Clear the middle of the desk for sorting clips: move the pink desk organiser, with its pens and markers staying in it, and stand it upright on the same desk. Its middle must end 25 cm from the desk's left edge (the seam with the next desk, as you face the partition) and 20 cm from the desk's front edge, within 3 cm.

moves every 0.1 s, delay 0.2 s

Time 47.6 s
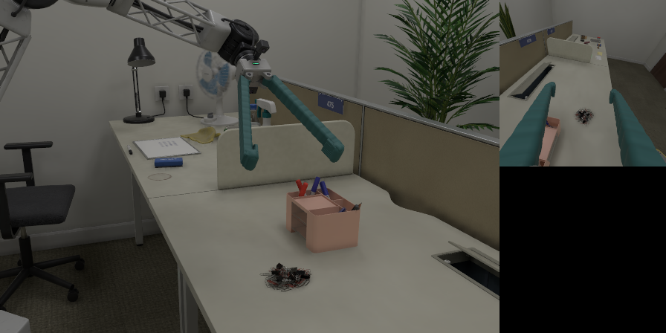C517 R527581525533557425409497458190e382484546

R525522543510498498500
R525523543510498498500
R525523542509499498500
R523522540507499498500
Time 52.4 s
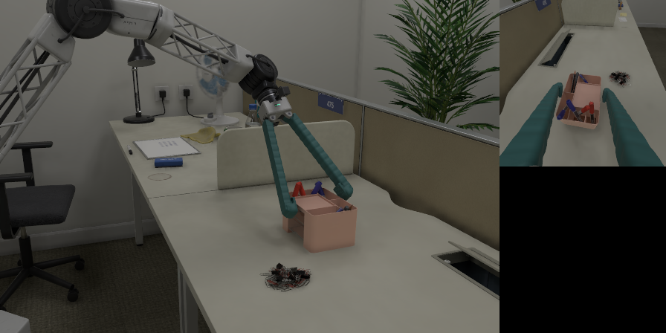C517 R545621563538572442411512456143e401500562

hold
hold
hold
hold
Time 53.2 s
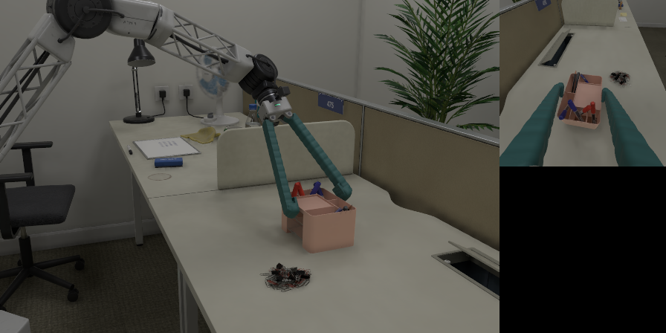C517 R545621563538572443411512456134e401500562

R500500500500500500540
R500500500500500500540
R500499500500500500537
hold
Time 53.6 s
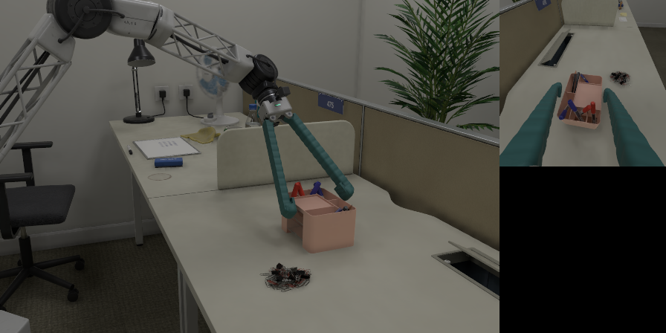C517 R545621563538572443411512456153e401500562

hold
R499500499
R500501499
R502508496500499500500
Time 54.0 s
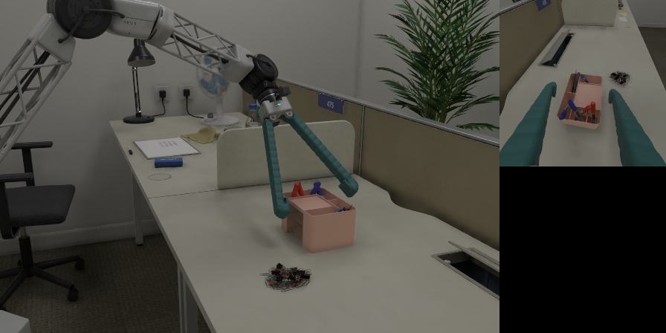C517 R545621563538572443411512456186e401500562

R505516494500498501500
R505519494500498501500
R503517496500498500500
R501511498
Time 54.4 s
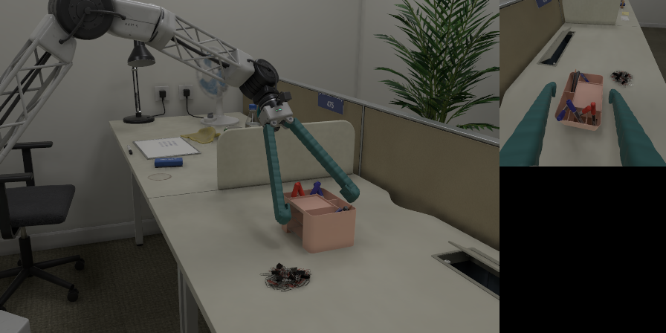C517 R547626562539573443412511454186e402501562

hold
hold
hold
hold
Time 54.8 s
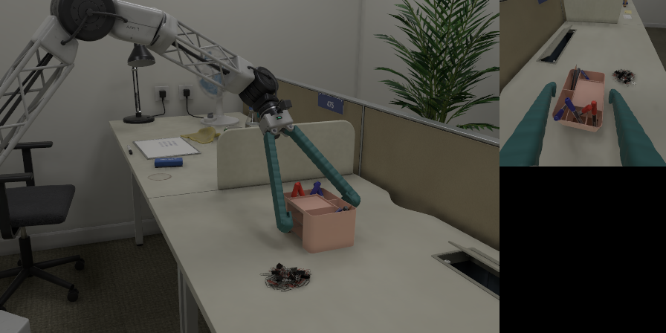C517 R547629561540572443413511453186e403501562

R500500499500500500460
R500500499500500500460
R500500500500500500460
R500499500
hold
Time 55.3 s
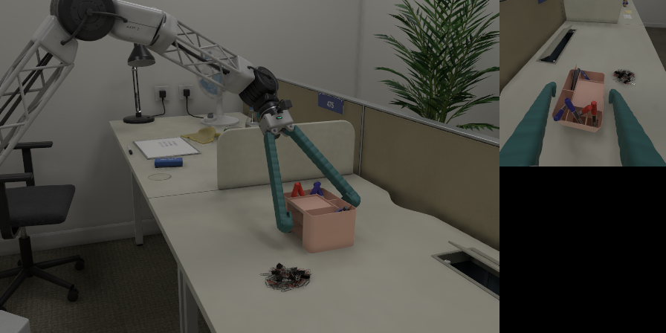C517 R547629561540572444412511453186e403501562

R500499500500500500460
R500500500500500500460
R500500500500500500464
hold
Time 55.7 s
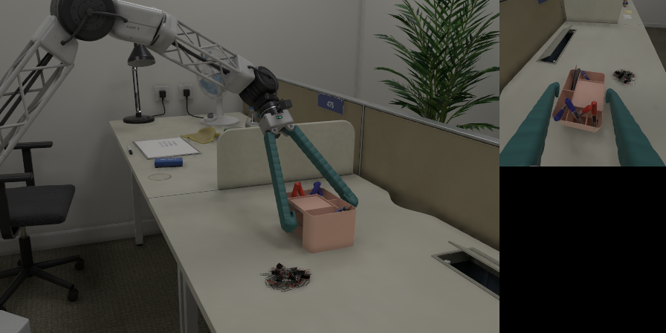C517 R547629561540572444413511453161e403501562

hold
hold
hold
R499499499
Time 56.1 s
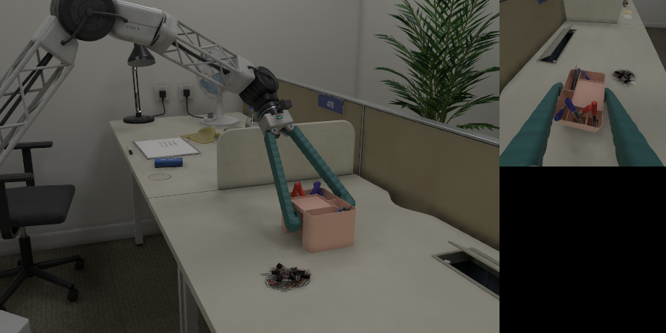C517 R547629561540572444413511453141e403501562

R499496499
R499491500
R496485502
R493481504
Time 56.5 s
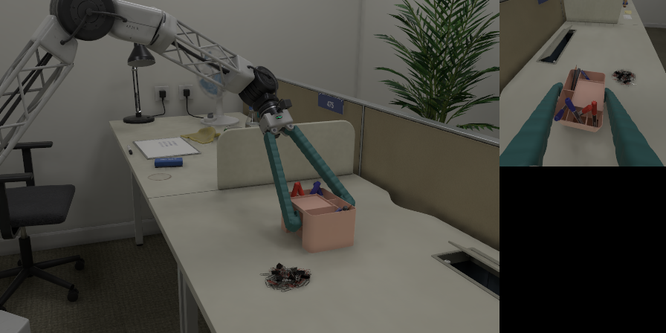C517 R547629561540572443413511453141e403501562

R491482506
R490487507
R492493504
hold
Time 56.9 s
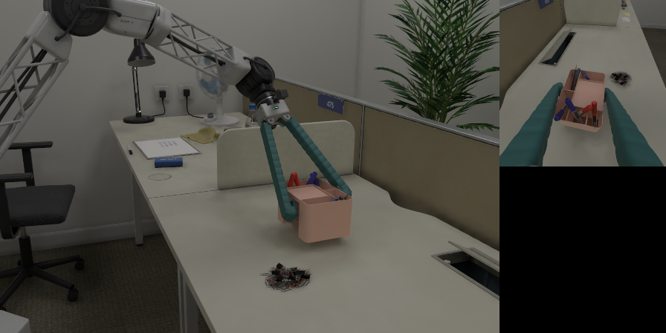C517 R544622563540572444413511453141e400499561

hold
hold
R491499505
R480498511
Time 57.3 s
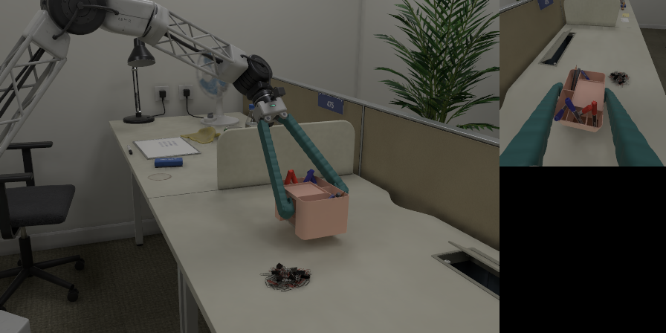C517 R543621563540572443412511453141e398498561

R470497517
R464497519501501501500
R457497523501502502500
R453498525501502502500
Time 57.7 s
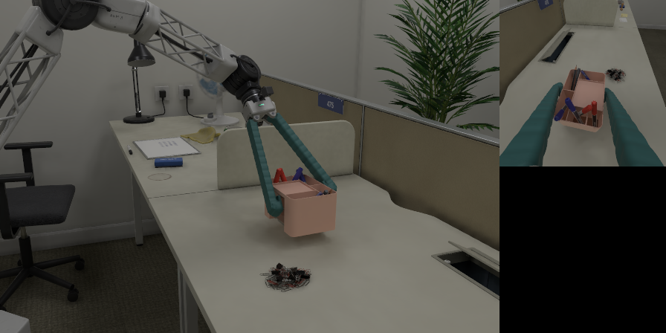C517 R534621568541572443413512452141e393495563

R451498527501502501500
R451498527501502501500
R451500527501502502500
R451502527
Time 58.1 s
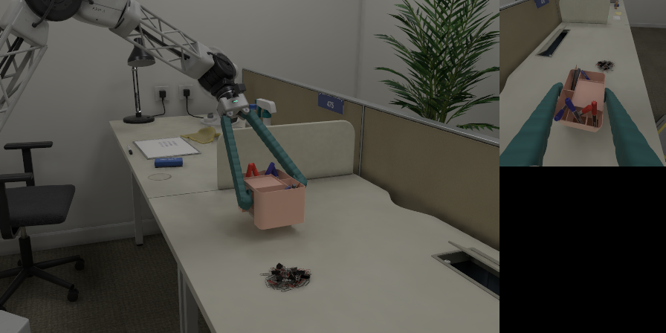C517 R514621579540572443412512454141e382491566

R456505524501502502500
R463510520
R475515514
R485518508
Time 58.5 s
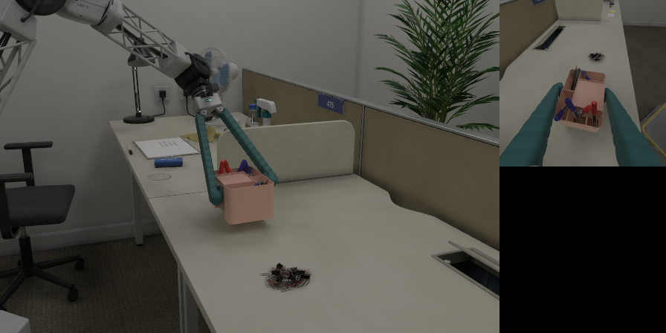C517 R495622589539572442412512455141e373487570

R494514503
R498508501
R500504500
R500501500
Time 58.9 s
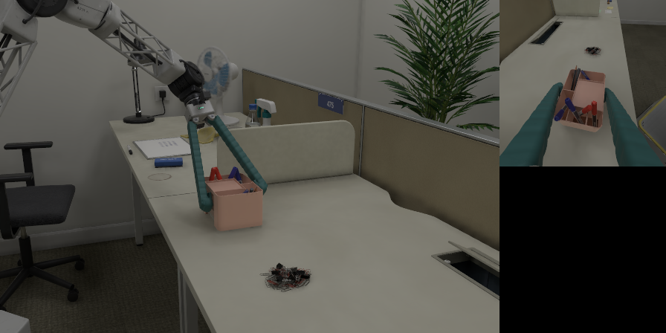C517 R490629592538572442411511456141e371488573

hold
hold
hold
R500500499500500500540
hold
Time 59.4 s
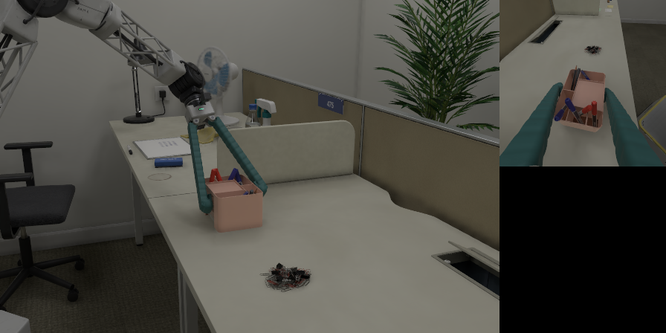C517 R490629592538573442411511456141e372489573

hold
R499500500
hold
hold
hold
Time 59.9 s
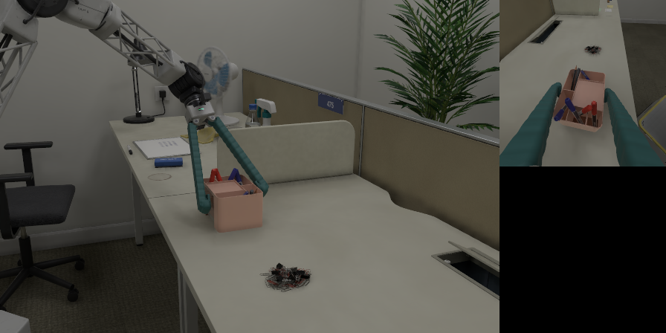C517 R490629592538573442411511456155e372489573

hold
hold
hold
R499495503
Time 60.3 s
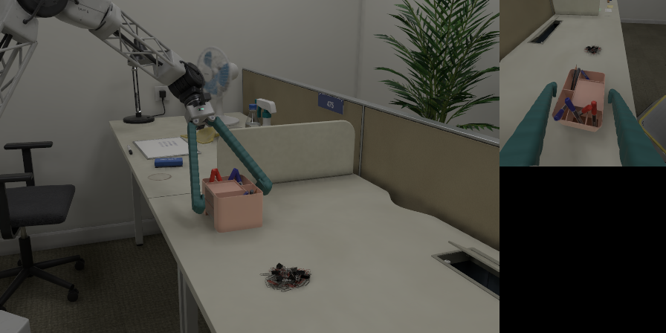C517 R490629592538573442411511456181e372489573

R497488510
R493479517
R491470523
R490465526
R490463527
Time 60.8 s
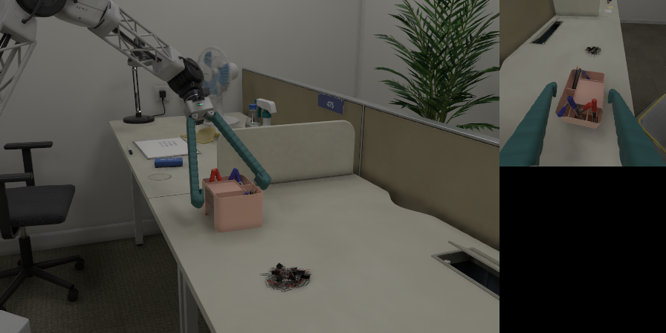C517 R488625596538573442411511456181e370488574

R490463525
R490462525
R490461524
R490461523
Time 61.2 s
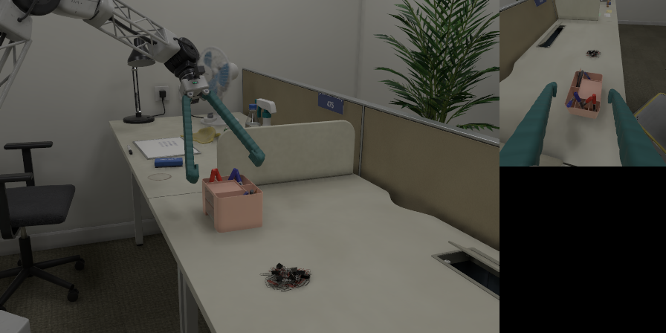C517 R484610607538573443411511456181e366487576

R491464521
R493470517
R495479511
hold
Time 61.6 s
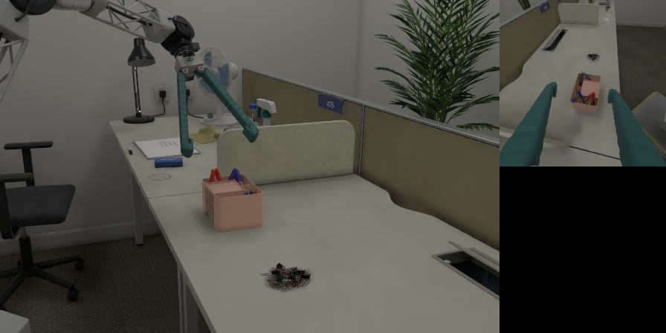C517 R480594617538573443411511456181e363487578

hold
R500500499
hold
hold
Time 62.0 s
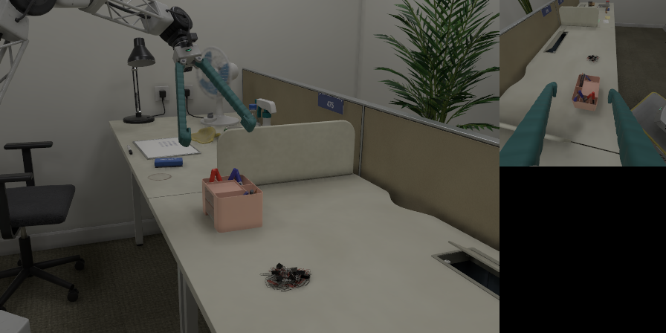C517 R478589620538573443411511456181e362488580

hold
hold
hold
hold
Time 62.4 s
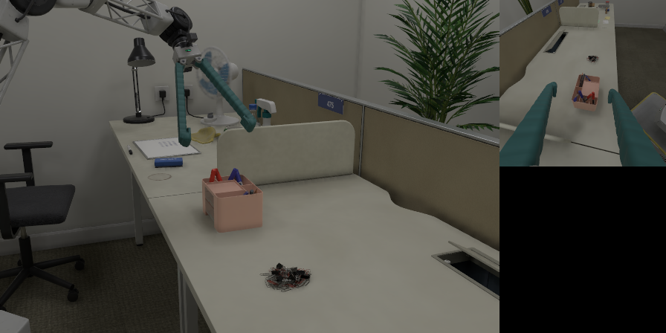C517 R478589620538573442411511456181e362488580

hold
hold
hold
hold
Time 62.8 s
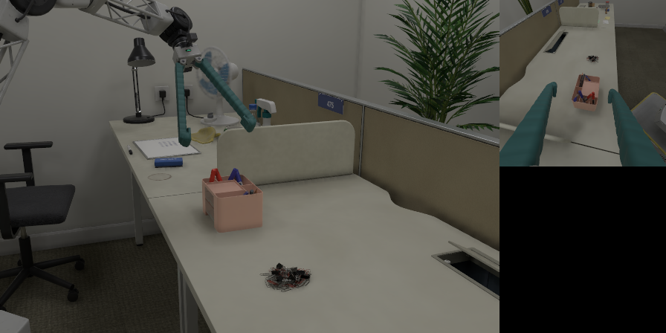C517 R478589620538573442411511456181e362488580

done
